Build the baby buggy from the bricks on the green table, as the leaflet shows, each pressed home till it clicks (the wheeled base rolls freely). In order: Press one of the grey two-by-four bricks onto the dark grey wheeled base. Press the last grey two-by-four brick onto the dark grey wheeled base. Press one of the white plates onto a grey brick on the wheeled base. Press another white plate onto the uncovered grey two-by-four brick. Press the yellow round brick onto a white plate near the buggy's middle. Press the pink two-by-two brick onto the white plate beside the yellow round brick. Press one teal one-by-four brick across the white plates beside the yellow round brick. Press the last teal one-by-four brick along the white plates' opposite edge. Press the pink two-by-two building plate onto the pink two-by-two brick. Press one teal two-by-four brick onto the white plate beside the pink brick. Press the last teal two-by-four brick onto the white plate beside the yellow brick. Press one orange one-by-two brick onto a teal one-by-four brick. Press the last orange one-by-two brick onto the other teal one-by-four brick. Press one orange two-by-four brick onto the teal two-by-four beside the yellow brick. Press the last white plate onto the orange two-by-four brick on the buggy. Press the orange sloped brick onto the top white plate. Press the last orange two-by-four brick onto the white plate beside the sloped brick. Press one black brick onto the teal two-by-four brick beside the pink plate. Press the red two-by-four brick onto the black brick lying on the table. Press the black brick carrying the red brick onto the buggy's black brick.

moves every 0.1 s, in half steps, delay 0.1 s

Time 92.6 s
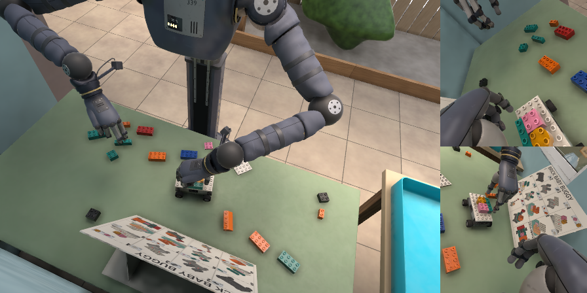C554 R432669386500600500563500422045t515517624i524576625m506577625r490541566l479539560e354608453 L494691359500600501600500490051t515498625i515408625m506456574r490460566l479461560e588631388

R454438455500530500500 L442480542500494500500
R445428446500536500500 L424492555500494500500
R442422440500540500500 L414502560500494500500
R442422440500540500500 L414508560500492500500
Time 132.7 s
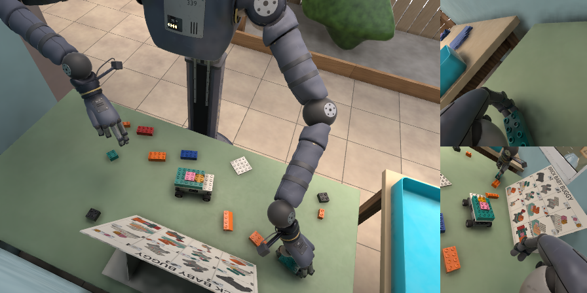C554 R432669386500600500563500422076t515501624i524593625m506592625r490540566l479539560e353598448 L573712302500600500424500565061t515493624i524416625m506416626r490459566l478461560e584634387

Lt500487500i499504500m500504499r500500498l501500498
Lt501478498i499507499m500506498r500500497
Lt501478498i499509499m500509498l501500497
Lt501478498i499511499m500511498r500500497
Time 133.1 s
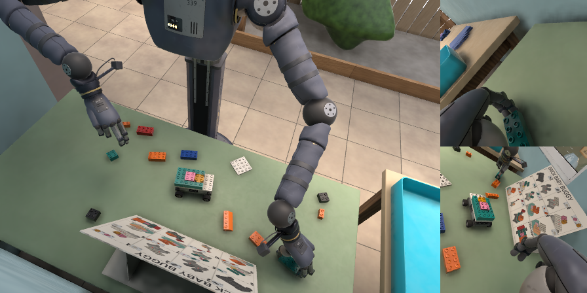C554 R432669386500600500563500422076t515501624i524593625m506592625r490540566l479539560e353598448 L574712302500600500424500565059t515491625i523417625m506417625r490459564l479461558e584634387

L500496500r500500497l501500498
L500472500l500500498
L497448505500502500500r499500497l500500498
L474438526500514500500
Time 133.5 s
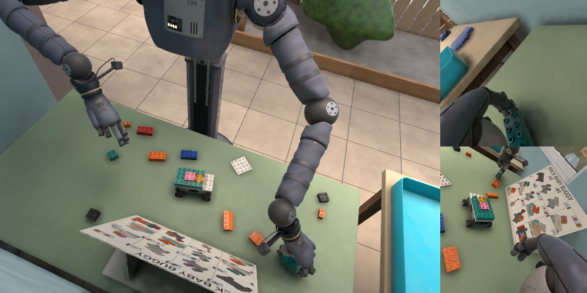C554 R432669386500600500563500422076t515501624i524593625m506592625r490540566l479539560e353598448 L573708302500600500424500565058t515491625i523417625m507417625r491460561l479461555e585633387

L449444551500526500500r500499497l500499498e550468524
L433456565500530500500e547470527
L426468572500532500500
R500500500 L423474575502532502500i500511499r500499498l500499498
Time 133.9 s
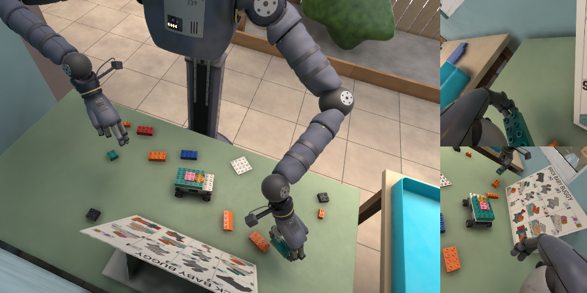C554 R432669386500600500563500422076t515501624i524593625m506592625r490540566l479539560e353598448 L562697312501600499437501578058t515491625i523417625m507417625r490459558l479460553e595627392

L423478575502532502500
L422478573502532500500
L422478573502532500500m499511498r499499499l500499499
L422478573500532500500
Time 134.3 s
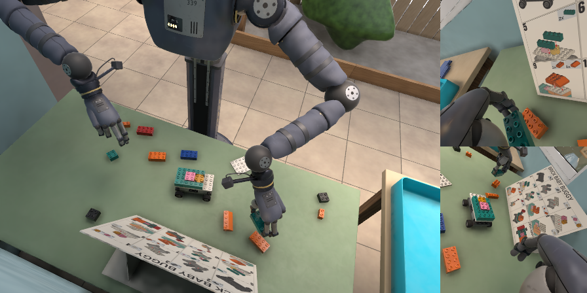C554 R432669386500600500563500422076t515501624i524593625m506592625r490540566l479539560e353598448 L546692328501600500457501590058t515491625i524418625m507417625r490458556l478459551e600625396

L423480575500532502500e502500502
L423478575502532502500e495502497
L424478573502532500500e489510496
L422482573500532500500e483520495
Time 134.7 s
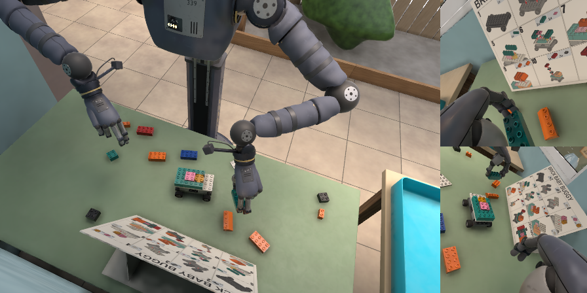C554 R432669386500600500563500422076t515501624i524593625m506592625r490540566l479539560e353598448 L529687344500600500480500598058t515491625i524418625m506417625r490457556l478458551e600625397

L422488573500532500500e477528494
L424502573502532500500e473532494
L431522566502530502500e471536498
L458540541500520502500e481528505
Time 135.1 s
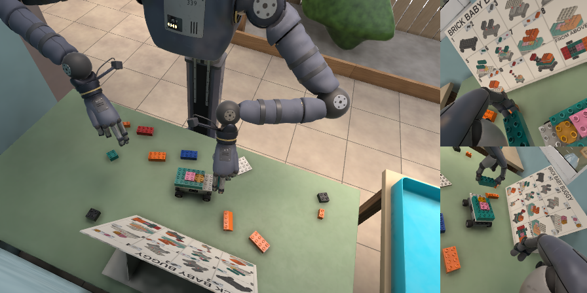C554 R432669386500600500563500422076t515501624i524593625m506592625r490540566l479539560e353598448 L513686360501600500503500600058t515491625i524418625m506417625r490457556l478458551e595631396

L484548517500510500500
L498534502
L500514500
hold
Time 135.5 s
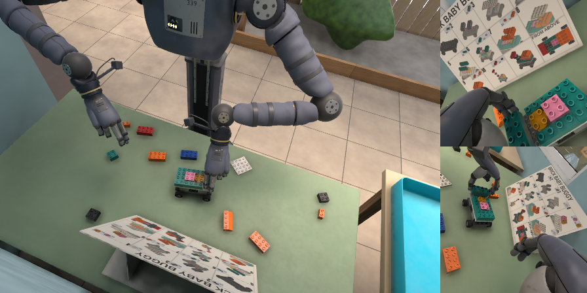C554 R432669386500600500563500422076t515501624i524593625m506592625r490540566l479539560e353598448 L509694363501600500510500599058t515491625i524418625m506417625r490457556l478458551e592635397

hold
L493506497500498502500
L485510496
L488510498
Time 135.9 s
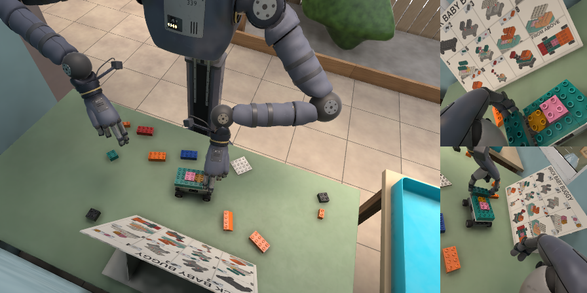C554 R432669386500600500563500422076t515501624i524593625m506592625r490540566l479539560e353598448 L508695363500600500509500600058t515491625i524418625m506417625r490457556l478458551e592636397

L496508501
L500510502
L500510500
L500508500t502479497i499511499
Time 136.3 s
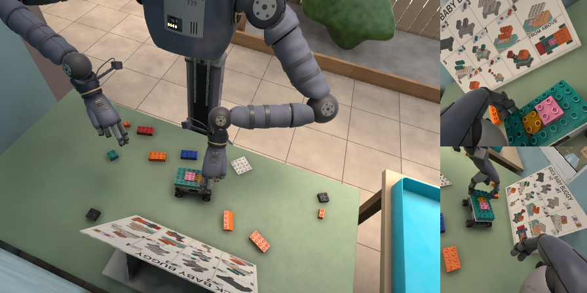C554 R432669386500600500563500422076t515501624i524593625m506592625r490540566l479539560e353598448 L507697363500600500509500600058t515491625i524418625m506417625r490457556l478458551e590638397

hold
L502504500
hold
Lt503473497i499513499m500512498
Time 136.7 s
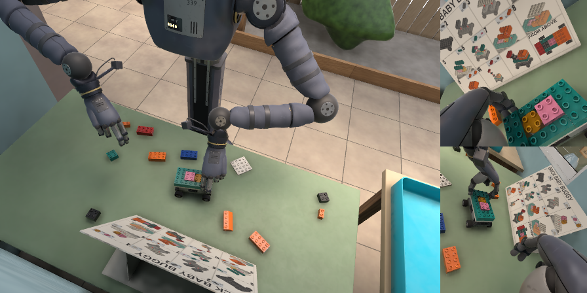C554 R432669386500600500563500422076t515501624i524593625m506592625r490540566l479539560e353598448 L507697363499600500509500600058t515491624i524418625m506418625r490457556l478458551e590638397

Lt504460491i498520497m500519496r500500501l501500501
L502506500t504456489i498522497m499521495
L502508500t504455488i498523496m499522494r500499500
L502510500l500500499
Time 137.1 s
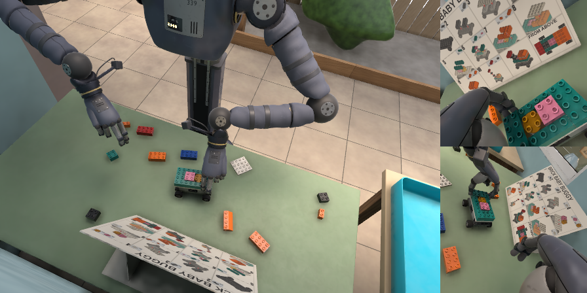C554 R432669386500600500563500422076t515501624i524593625m506592625r490540566l479539560e353598448 L507697363499600500510500600057t515491624i524419625m507418625r490458556l478458551e590638397

L502514500
L502518500
L504520499
L504522499
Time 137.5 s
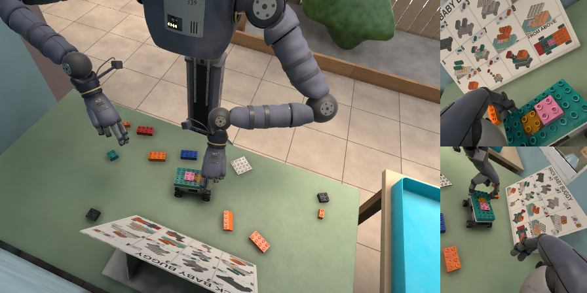C554 R432669386500600500563500422076t515501624i524593625m506592625r490540566l479539560e353598448 L507697363499600500510500600057t515491624i524419625m506419625r490457556l478458551e590638397

L504526499
L504528501
hold
L506524501
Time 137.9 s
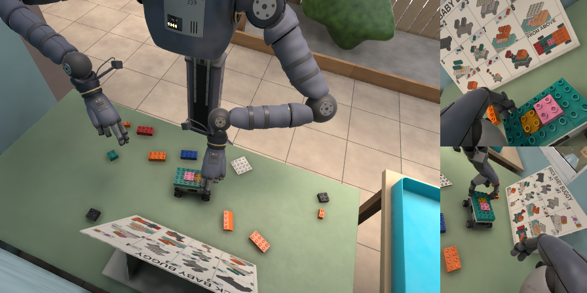C554 R432669386500600500563500422076t515501624i524593625m506592625r490540566l479539560e353598448 L506698363499600499510501600057t515491624i524419625m506419625r490457556l478458551e589639397

hold
hold
hold
Rm500499500
Rt500497500i498504500m499488499
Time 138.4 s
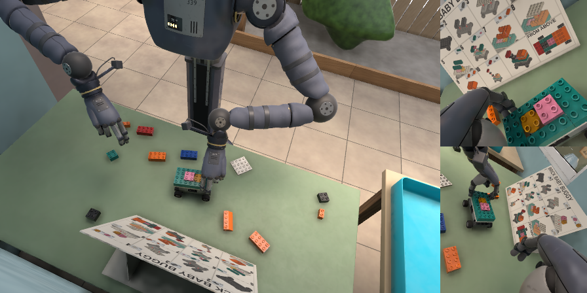C554 R432669386500600500563499422076t515501624i524593625m506592625r490540566l479539560e353598448 L506698363499600499510501600057t515491624i524419625m506419625r490457556l478458551e590639398

Rt500492500i495509500m499463481
Rt500488499i493511499m500456462
Rt500490499i493508498m501466457
hold
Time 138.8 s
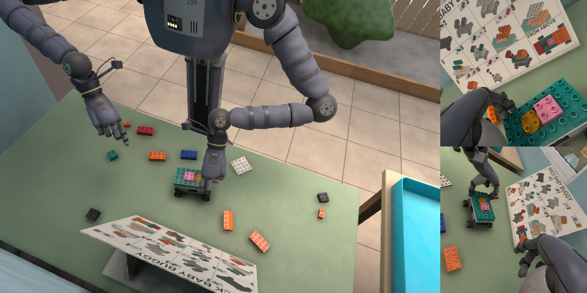C554 R432669386500600500563499422071t515492624i518603625m505551598r490540566l479539560e353598448 L506698363499600499510501600057t515491624i524419625m506419625r490457556l478458551e590639398

hold
Ri500501500m500499493
Rm500500495
hold
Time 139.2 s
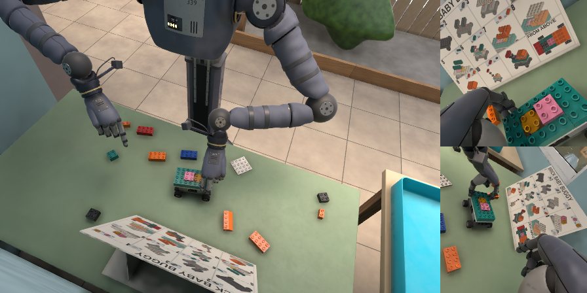C554 R432668386500600500563499422072t515488623i515606624m506544577r490540566l479539560e353598448 L506698363499600499510501600057t515491624i524419625m506419625r490457556l478458551e590639398

R502502498t500503501i500492502 L506522501t502463492i499518497m500517496
R497510509500492500500t501511501i500489501 L506510501t501485499i500507500m500507499
R493518521500484500500i500489501 L504498501t500501500i500499500m500499500
R490528536500474500500t500512500i500488500 L502494502t500502500i500498500m500498500
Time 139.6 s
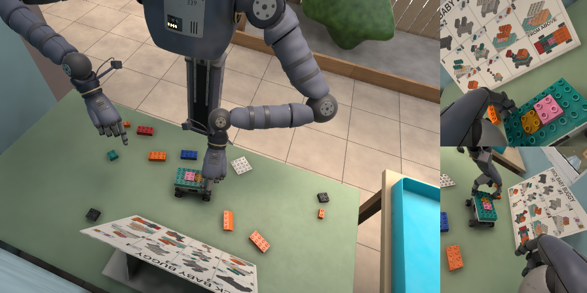C554 R432670388500600500566499425060t515495625i515596625m506544575r490540566l479539560e353598449 L507698363499600500509500600058t515492624i524418625m507418625r490457556l478458551e590638398

R487534549500468500500t500511500i500487500 L500494502t500503500i500497500m500497500
R486536555500466500500i500498500 L500488500t500503500i500496500m500497500
R486538555500464500500t500512500i500490500m500500499r500500499l500501499 L500480500t500509499i500490500m500490500r500500503l500501501
R486540553500464500500t500502500i500497500m500500499r500500501l500501500 L502474500t500506500i500493500m500492500r500502506l501502505
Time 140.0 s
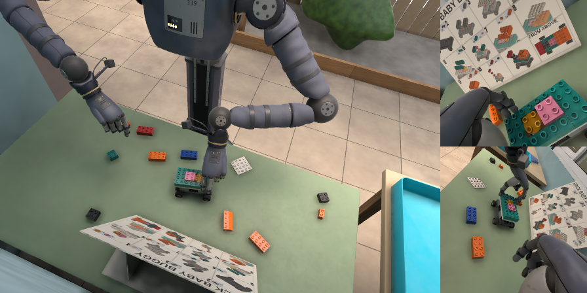C554 R429677398500600500582499442043t515507625i515586625m506544574r490540566l479539560e351597455 L507696363500600500509500600066t515495624i524414625m507415625r490457556l478458551e590638397

R486540551500464502500t500505500i500494500r499500500 L502470500t500503500m500495500r500501504l500502504
R486538553500464502500t499500500i500501500m500500501r500500501 L506458497500502500500t500499500r500502506l501502506e510478486
R486538553500464500500t500501500m500500501 L511444492t500498500
R486538553500464500500l500499500 L524428484500506500500r500502503l501501504
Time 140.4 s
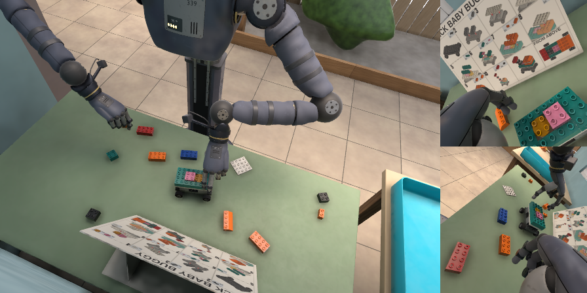C554 R426685409500600500594500466036t515512625i515581625m506544574r490540566l479540560e350596459 L508688363499600500510500599077t515500624i524408625m507408625r490459562l478461556e591635396

R488538553500464500500 L537416476500508500500r500500502
R488538554500464500500 L546412470500508500500r500500502
R486538553500464500500 L552414468502508500500
R486538553500464500500 L551416466500508500500
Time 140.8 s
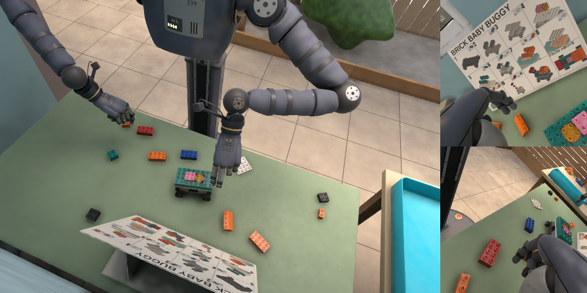C554 R424692419500600500599500488036t515512625i515582625m506544575r490540566l478539560e350598461 L515673358500600500515500599076t515499624i524408625m507408625r490459565l479461559e599623395

R486538553500464502500 L551416466500508500500
R489532544500468502500 L553416465500508500500
R491524532500476500500 L553416465500508500500
R495514519 L553416465500508500500
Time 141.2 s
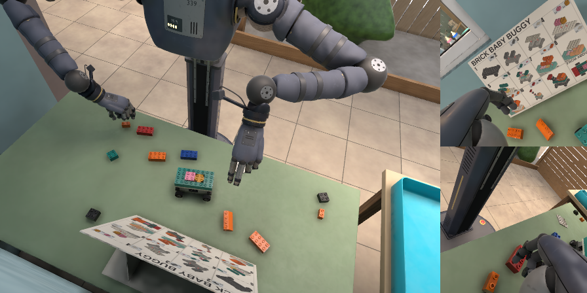C554 R421700430500600500599500513036t515512625i515582625m506544575r490540566l478539560e351601462 L526654351500600500521500598076t515499624i524408625m507408625r490459566l479461559e609607399

R499506506500496500500 L551418466500508500500
L544430471500506500500
L533446479500506500500
L519470489
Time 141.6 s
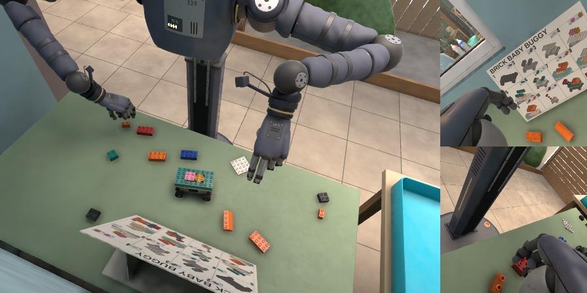C554 R420702433500600500598500519036t515512625i515582625m506544575r490540566l478539560e351602462 L537637344500600500526500597076t515499624i524408625m507408625r490459566l479461559e615594406

hold
hold
L500502500
Rt500503500i500497500
R500514500t500505500i500495500
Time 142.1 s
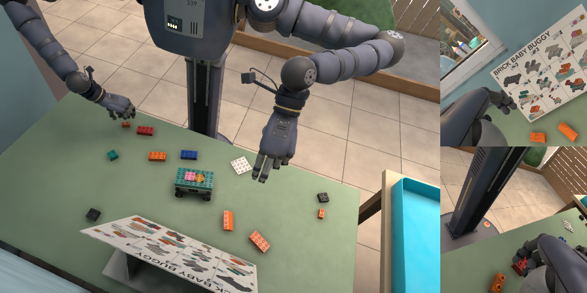C554 R420702432500600500598500519036t515512625i515582625m506544575r490540566l478539560e351602462 L539633342500600500528500596076t515499624i524408625m507408625r490459566l479461559e616593407

R500532498
R500542498t500504500i500495500
R500540500t500504500i500495500
R500528500i500495500
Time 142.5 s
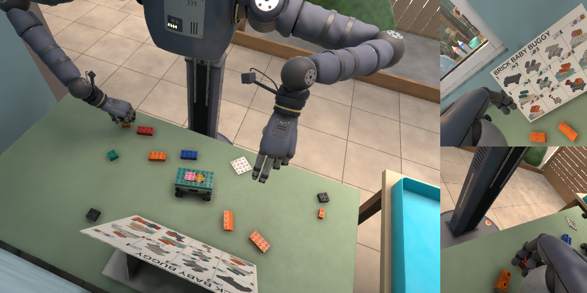C554 R420708432500600500598500519029t515516625i515577626m506544575r490540566l478539560e352605459 L539633342500600500528500596076t515499624i524408625m507408625r490459566l479461559e616592407

R500514500t500504500i500495500
Rt500504500i500495500
R500502502t500504500i500495500
Rt500505500i500495500
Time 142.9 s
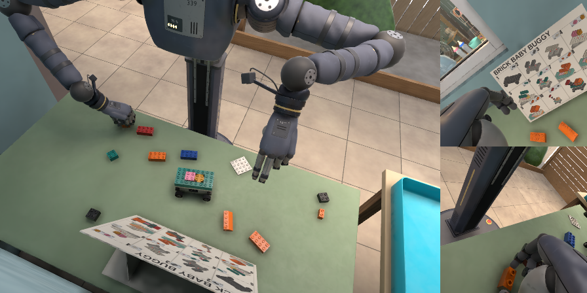C554 R420711432500600500598500519022t516521625i515571626m506544575r490540566l478539560e353607457 L539633342500600500528500596076t515499624i524408625m507408625r490459566l479461559e616592407

Rt499505500i499495500
Rt500505500i500494500
Rt500505499i501494499m500500499r500500499
Rt501511497i502488496m500500497r500500497l501501498
Rt502518495i503482494
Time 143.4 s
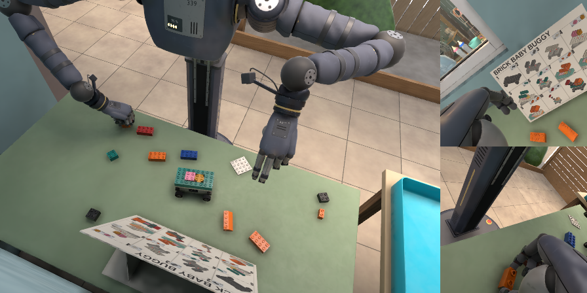C554 R420712432500600500598500519017t515524625i515567626m506544575r490540566l478539560e353607457 L539633342500600500528500596076t515499624i524408625m507408625r490459566l479461559e616592407

Ri502484494m500500497r500500497l501501497
Rt501519495i502483495m500500497r500500497
R500496500m500500497r500500497l500500498
R502470500m500500497r500500497l500500498e495490519
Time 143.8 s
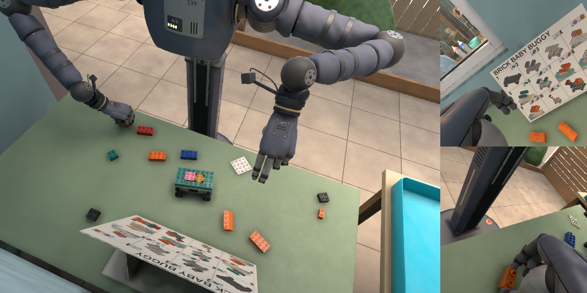C554 R420712432500600500598500519015t515525624i516566625m506544571r490540563l479540557e353607457 L539633342500600500528500596076t515499624i524408625m507408625r490459566l479461559e616593407

R505442495500502500500e491478532
R530436475500504500500t502518495m500500497r500500497l500501498
R561444452500506500500
R581456439502508500500m500500497r500501497l500501498
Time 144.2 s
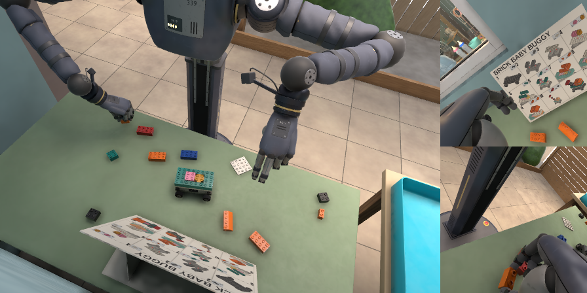C554 R423702430500600500598500517015t515525624i515566625m506544568r490540560l479540554e351604460 L539633343500600500528500596076t515499624i524408625m507408625r490459566l479461559e616592407

R586464432502510500500
R588472431500510500500m500500497l500501498
R589474433498508500500m500501498r499501499e540514405
R589474433500508500500e546510406
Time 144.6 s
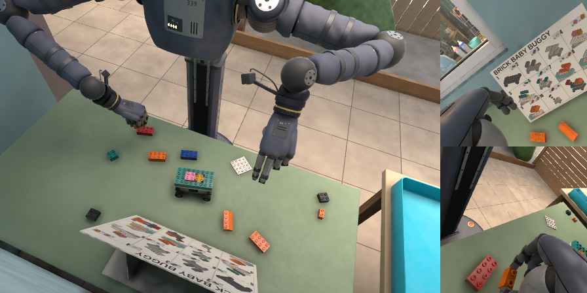C554 R441694416500600500599500511015t515525624i515566625m507544564r490541557l478541552e356607443 L539634342500600500528500596076t515499624i524408625m507408625r490459566l479461559e616592407

R587474434500510498500e551512415
R588476431500510498500r500502499e558512418
R588478431500510500500e562512421
R588480431500510500500e565510427
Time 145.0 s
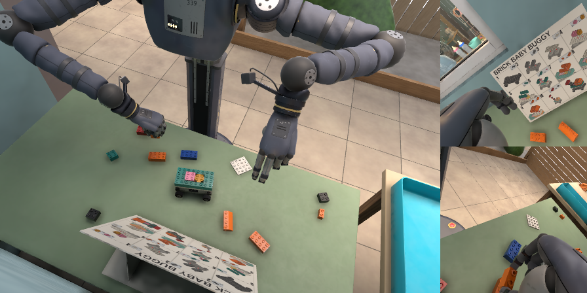C554 R460689402500600501600500505015t515525624i515566625m507545563r490542556l478542551e368610424 L539634342500600500528500596076t515499624i524408625m507408625r490459566l479461559e616592407

R589482433498508498500e572508432
R588486431498508498500e577510437
R588490431498508500500e580510443
R588496431500510500500e585510448
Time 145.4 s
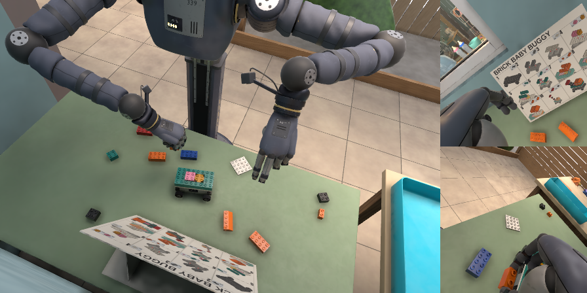C554 R479685387500600500600500499015t515525624i515566625m507545563r490543556l478542551e383612408 L539633342500600500528500596076t515499624i524408625m507408625r490459566l479461559e616592407

R587500434500510500500e586512456
R570516446498508500500e574518470
R551528462498506498500e556522483
R525524480
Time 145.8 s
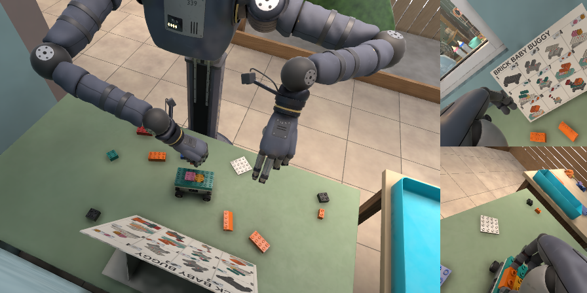C554 R495685374500600501600500493015t515525624i515566625m507545563r490543556l478542551e401615399 L539634342500600500528500596076t515499624i524408625m507408625r490459566l479461559e616592407

hold
R498500500
hold
R500500500
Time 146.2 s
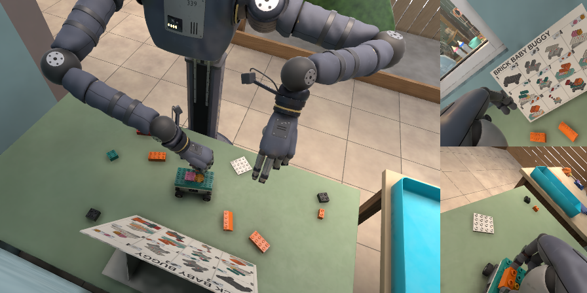C554 R500689370500600500600500491015t515525624i515566625m507545563r490543556l478542551e405617398 L539633342500600500528500596076t515499624i524408625m507408625r490459566l479461559e616593407

R500506500
R500512500498498500500
R500510502
R500506502
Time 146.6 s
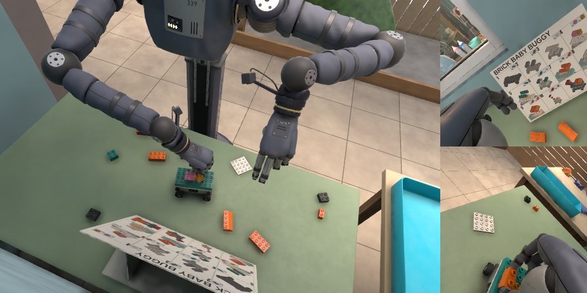C554 R500690370500600500600500491015t515525624i515566625m507545563r490543556l478542551e406618398 L539633342500600500528500596076t515499624i524408625m507408625r490459566l479461559e616593407

R500508500
R498512500
R498510500
hold
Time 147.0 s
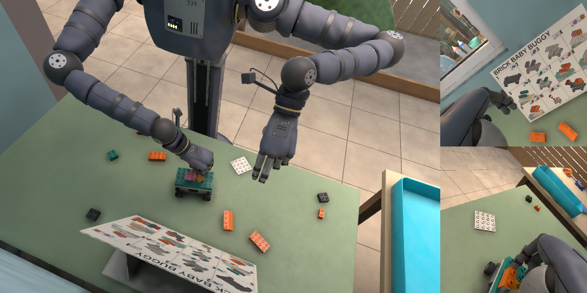C554 R500692370500600499600500492015t515525624i515566625m507545563r490543556l478542551e406619398 L539633342500600500528500596076t515499624i524408625m507408625r490459566l479461559e616593407

hold
hold
R500506500
R500510500t501522494i504478493
